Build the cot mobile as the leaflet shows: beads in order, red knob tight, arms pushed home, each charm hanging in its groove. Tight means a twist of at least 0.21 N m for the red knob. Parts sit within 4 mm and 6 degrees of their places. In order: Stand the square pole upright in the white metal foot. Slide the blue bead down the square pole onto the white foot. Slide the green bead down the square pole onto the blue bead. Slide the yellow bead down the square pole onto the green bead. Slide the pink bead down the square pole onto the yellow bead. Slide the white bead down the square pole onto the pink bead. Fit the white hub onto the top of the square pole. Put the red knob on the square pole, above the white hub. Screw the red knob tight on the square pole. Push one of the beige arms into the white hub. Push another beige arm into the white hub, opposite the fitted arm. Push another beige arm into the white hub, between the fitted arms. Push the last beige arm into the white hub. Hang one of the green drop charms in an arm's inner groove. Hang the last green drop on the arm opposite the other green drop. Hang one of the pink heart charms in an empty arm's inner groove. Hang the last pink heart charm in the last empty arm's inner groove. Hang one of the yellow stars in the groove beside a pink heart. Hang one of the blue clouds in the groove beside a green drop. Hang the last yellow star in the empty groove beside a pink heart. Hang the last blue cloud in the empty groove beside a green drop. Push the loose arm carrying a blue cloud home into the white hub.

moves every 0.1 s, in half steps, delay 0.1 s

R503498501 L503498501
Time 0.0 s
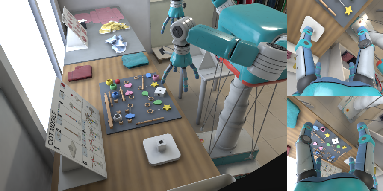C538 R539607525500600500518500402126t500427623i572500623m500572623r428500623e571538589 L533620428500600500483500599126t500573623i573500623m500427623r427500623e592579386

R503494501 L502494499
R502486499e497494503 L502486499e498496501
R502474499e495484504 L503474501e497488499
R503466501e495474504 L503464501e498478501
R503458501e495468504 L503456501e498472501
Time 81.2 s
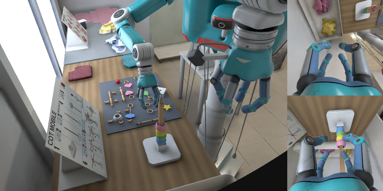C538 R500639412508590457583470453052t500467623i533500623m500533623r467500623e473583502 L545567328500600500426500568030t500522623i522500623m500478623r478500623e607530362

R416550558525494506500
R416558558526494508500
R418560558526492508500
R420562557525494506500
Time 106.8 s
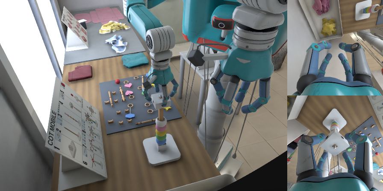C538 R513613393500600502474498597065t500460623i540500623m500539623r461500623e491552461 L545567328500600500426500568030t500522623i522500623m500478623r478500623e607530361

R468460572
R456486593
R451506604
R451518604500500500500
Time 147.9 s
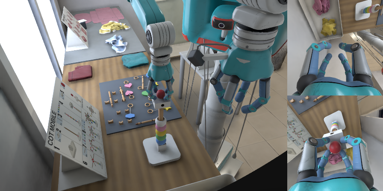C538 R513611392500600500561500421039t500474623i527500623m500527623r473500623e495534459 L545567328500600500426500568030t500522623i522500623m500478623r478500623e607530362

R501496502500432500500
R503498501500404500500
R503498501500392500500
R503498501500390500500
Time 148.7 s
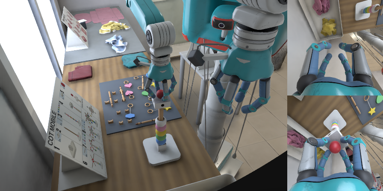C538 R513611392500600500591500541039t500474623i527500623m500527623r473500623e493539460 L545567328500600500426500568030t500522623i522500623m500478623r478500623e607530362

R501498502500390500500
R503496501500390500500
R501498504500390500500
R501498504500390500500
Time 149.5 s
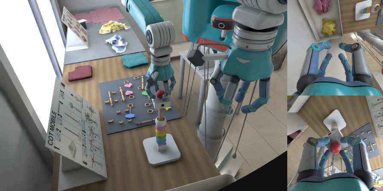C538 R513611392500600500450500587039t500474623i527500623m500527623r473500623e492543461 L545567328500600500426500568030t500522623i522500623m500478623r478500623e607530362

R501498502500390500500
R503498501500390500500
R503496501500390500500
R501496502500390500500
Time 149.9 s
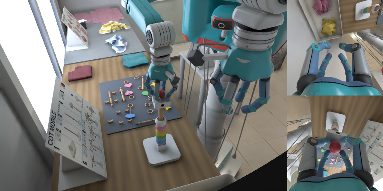C538 R513611392500600500402500522039t500474623i527500623m500527623r473500623e491544461 L545567328500600500426500568030t500522623i522500623m500478623r478500623e607530362

R501498502500390500500
R501498502500390500500
R503498501500390500500
R503496501500392500500
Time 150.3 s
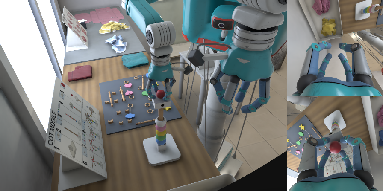C538 R513611392500600500418500442039t500474623i527500623m500527623r473500623e491546461 L545567328500600500426500568030t500522623i522500623m500478623r478500623e607530362

R503496501500392500500
R501496502500394500500
R501498502500418500500
R501498502500448500500
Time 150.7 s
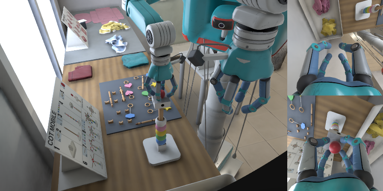C538 R513611392500600500487500401039t500474623i527500623m500527623r473500623e491547461 L545567328500600500426500568030t500522623i522500623m500478623r478500623e607530362

R503498501501474502500
hold
R501496502500500500500
hold
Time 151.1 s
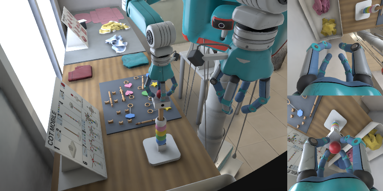C538 R513611392500600500511500401039t500474623i527500623m500527623r473500623e491547461 L545567328500600500426500568030t500522623i522500623m500478623r478500623e607530362

Rt500504500i496500500m500496500r504500500
Rt500512500i488500500m500488500r511500500
Rt500511500r511500500
Rt500504499i494500498m500494498r506500498
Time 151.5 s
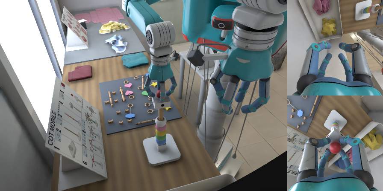C538 R513611392500600500511500401032t500478623i523500623m500523623r476500623e491547461 L545567328500600500426500568030t500522623i522500623m500478623r478500623e607530362

Rt500507495i489500494m500488493r511500494
Rt500512493i482500490m500481489r518500490
Rt500513493i482500490m500481490
hold
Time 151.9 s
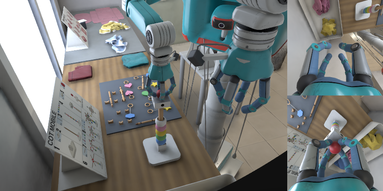C538 R513611392500600500511500401024t500482622i519500622m500519622r482500622e491547461 L545567328500600500426500568030t500522623i522500623m500478623r478500623e607530362

Ri483500491r516500492
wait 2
R503496501
R503496501500502500500
R503498501500518500500
R503498501500538500500e503490501
R501496504500568500500
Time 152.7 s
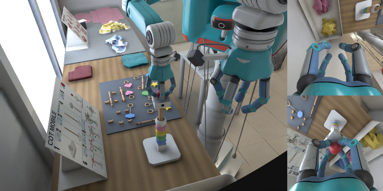C538 R513611392500600500505500400024t500482622i519500622m500519622r482500622e491547461 L545567328500600500426500568030t500522623i522500623m500478623r478500623e607530362

R501496504500596500500
R501496502500608500500
R501496502500610500500
R503496501498610501500
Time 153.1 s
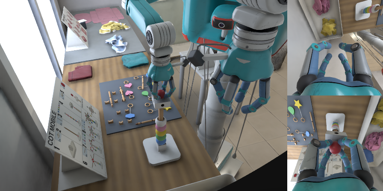C538 R513611392500600500444500417024t500482622i519500622m500519622r482500622e491545461 L545567328500600500426500568030t500522623i522500623m500478623r478500623e607530361

R503496501498610501500
R501496502500610500500
R501496502500610500500
R501496502500610500500
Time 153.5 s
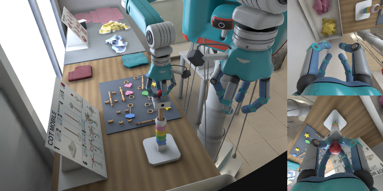C538 R513611392500600500401500486024t500482622i519500622m500519622r482500622e491544461 L545567328500600500426500568030t500522623i522500623m500478623r478500623e607530361

R501496502500608500500
R501496502500610500500
R503496501498610501500
R503496501498610501500
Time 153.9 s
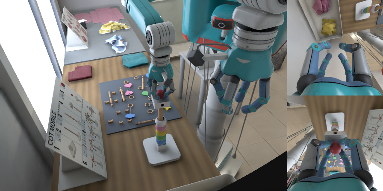C538 R513611392501600500423500564024t500482622i519500622m500519622r482500622e492543461 L545567328500600500426500568030t500522623i522500623m500478623r478500623e607530361

R501496504500610500500
R501496504500612500500
R501496502500610500500
R501496502500610500500
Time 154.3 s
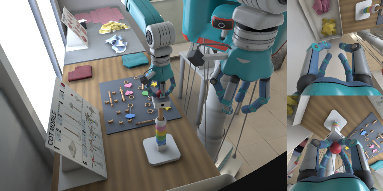C538 R513611392500600500496500600024t500482622i519500622m500519622r482500622e492542461 L545567328500600500426500568030t500522623i522500623m500478623r478500623e607530361

R503496501500610500500
R503494501500610500500
R503494501500610500500
R501496502500610500500e506484498
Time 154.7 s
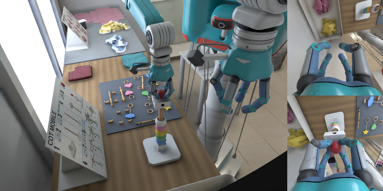C538 R513611392501600500571500570024t500482622i519500622m500519622r482500622e492540461 L545567328500600500426500568030t500522623i522500623m500478623r478500623e607530361

R503496501500610500500
R503496501500610500500
R501496502500610500500
R501496504500610500500
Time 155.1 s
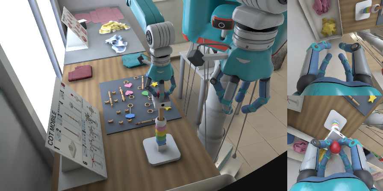C538 R513611392500600500600499494024t500482622i519500622m500519622r482500622e494537460 L545567328500600500426500568030t500522623i522500623m500478623r478500623e607530361

R501496502500604500500
R503494501500582500500
R503494501500554500500
R503496501500526500500
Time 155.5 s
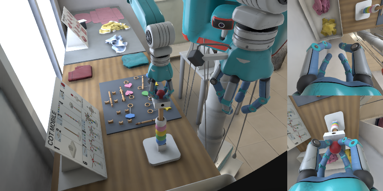C538 R513611392500600500570500428024t500482622i519500622m500519622r482500622e495535460 L545567328500600500426500568030t500522623i522500623m500478623r478500623e607530361

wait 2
Rt500509496i487499494m501486494r513499494
Rt500503499i495500498m500495498r504500498
Rt500499500i501500500m500501500r499500500
Rt500498500i502500500m500502500r498500500
Rt500497500i503500500m500503500r497500500
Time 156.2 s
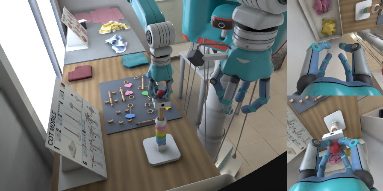C538 R513611392500600500561500421027t500481623i520500623m500521623r480500622e495534459 L545567328500600500426500568030t500522623i522500623m500478623r478500623e607530361

Rt500496500i504500500m500504500r496500500
Rt500495500i505500500m500505500r495500500
Rt500496500
Rt500497500
hold
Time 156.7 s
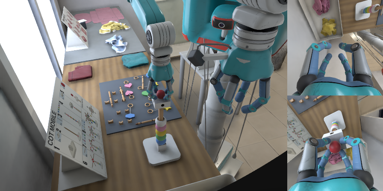C538 R513611392500600500561500421037t500475623i525500623m500525623r475500622e495534459 L545567328500600500426500568030t500522623i522500623m500478623r478500623e607530361

hold
R501496502r499500500
R501496502500498500500
R501496502500482500500
R503496503500462500500
R503496503500432500500
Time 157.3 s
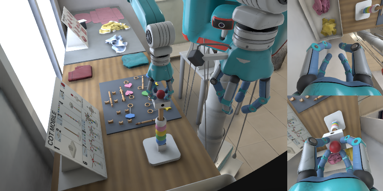C538 R513611392500600500565500424039t500474623i526500623m500526623r474500622e495534459 L545567328500600500426500568030t500522623i522500623m500478623r478500623e607530361

R501498502500404500500
R501498502500392500500
R503496501500390500500
R501498502500390500500
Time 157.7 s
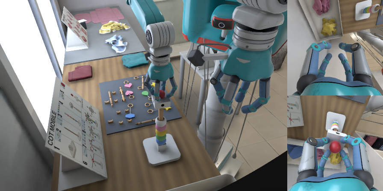C538 R513611392501600500598499479039t500474623i526500623m500527623r474500622e494537460 L545567328500600500426500568030t500522623i522500623m500478623r478500623e607530361

R501498502500392500500
R501496502500390500500
R503496501500390500500
R503498501498392501500
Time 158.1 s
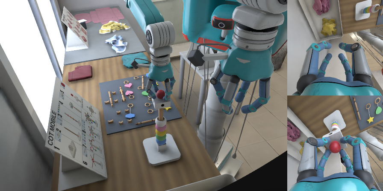C538 R513611392501600500581499559039t500474623i526500623m500527623r474500622e493539460 L545567328500600500426500568030t500522623i522500623m500478623r478500623e607530361

R503498501498390501500
R501496502500390500500
R501496502500390500500
R501498502500390500500
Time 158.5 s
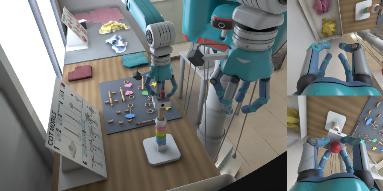C538 R513611392501600500511500599039t500474623i526500623m500527623r474500622e492541461 L545567328500600500426500568030t500522623i522500623m500478623r478500623e607530361

R501498502500390500500
R503498503500390500500
R503498501500390500500
R501496502500390500500
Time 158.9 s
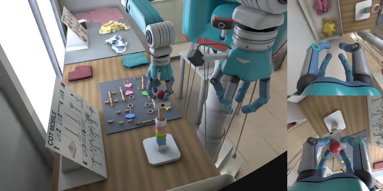C538 R513611392500600500434500575039t500474623i526500623m500527623r474500622e492543461 L545567328500600500426500568030t500522623i522500623m500478623r478500623e607530361

R501496502500390500500
R501496502500390500500
R503498501500390500500
R503498501500390500500
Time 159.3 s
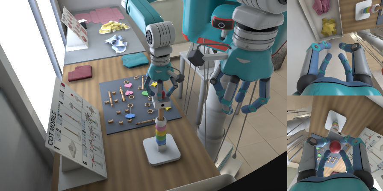C538 R513611392500600500400500501039t500474623i526500623m500527623r474500622e491545461 L545567328500600500426500568030t500522623i522500623m500478623r478500623e607530361

R501498502500390500500
R501498502500390500500
R501496502500392500500
R503496501500392500500
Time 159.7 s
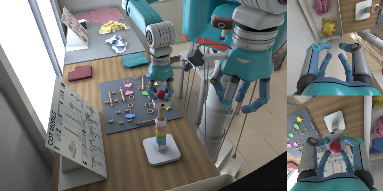C538 R513611392500600500432500426039t500474623i526500623m500527623r474500622e491546461 L545567328500600500426500568030t500522623i522500623m500478623r478500623e607530361

R503496501500394500500
R503498503500418500500
R501498502500448500500
R501498502500474500500
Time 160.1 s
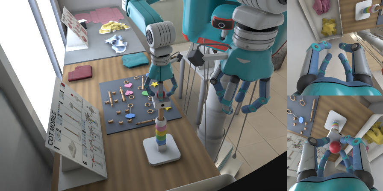C538 R513611392500600500500500400039t500474623i526500623m500527623r474500622e491547461 L545567328500600500426500568030t500522623i522500623m500478623r478500623e607530361

hold
hold
hold
Rt500507500i493500500m500492500r507500500
Rt500511501i489500501m500489501r510500501
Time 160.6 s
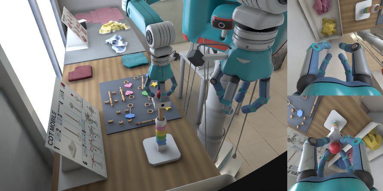C538 R513611392501600500511500401039t500474623i526500623m500527623r474500622e491547461 L545567328500600500426500568030t500522623i522500623m500478623r478500623e607530361

Rm500489500r511500500
Rt500503499i496500499m500495498r504500499
Rt500506496i490500495m500488494r510500495
Rt500511493i483500490m500482490r516500491
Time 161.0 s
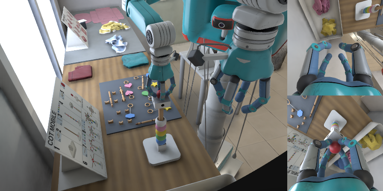C538 R513611392500600500511500401026t500481624i520500624m500520624r480500624e491547461 L545567328500600500426500568030t500522623i522500623m500478623r478500623e607530361

Rt500513493i482500490m500481490r518500491
Rr517500491
hold
hold
R501494502500510500500
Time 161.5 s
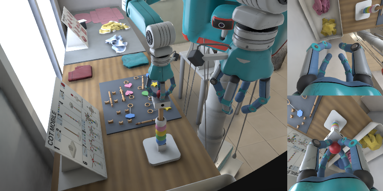C538 R513611392501600500511500401024t500482622i518500623m500519623r481500622e491547461 L545567328500600500426500568030t500522623i522500623m500478623r478500623e607530361

R501494502500526500500
R503494501500554500500
R503496501500584500500
R503496501500602500500
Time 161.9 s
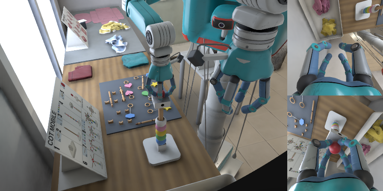C538 R513611392501600500481500402024t500482622i518500623m500519623r481500622e491547461 L545567328500600500426500568030t500522623i522500623m500478623r478500623e607530361

R501496502501610502500e504488499
R501496502501612502500
R501494502498610501500
R501496502498610501500
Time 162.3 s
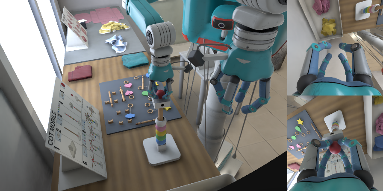C538 R513611392500600500415500447024t500482622i518500623m500519623r481500622e492545461 L545567328500600500426500568030t500522623i522500623m500478623r478500623e607530361

R501496502500610500500
R503496503500610500500
R503496501498610501500
R501496502498610501500
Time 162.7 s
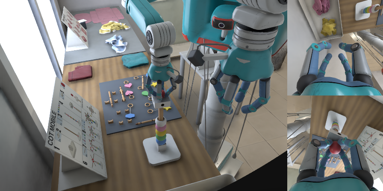C538 R513611392500600500404500527024t500482622i518500623m500519623r481500622e492544461 L545567328500600500426500568030t500522623i522500623m500478623r478500623e607530361

R501494504500610500500
R501494502500610500500
R503496501500610500500
R503496501500610500500
